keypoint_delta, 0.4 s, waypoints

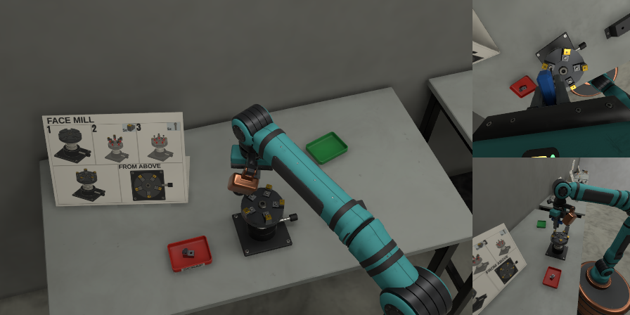R 24 1261 930, 0 100 -1, 100 0 -9, 15. Camera 2374, -1 78 62, 100 2 0

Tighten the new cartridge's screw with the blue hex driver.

R500504500515500498485500502
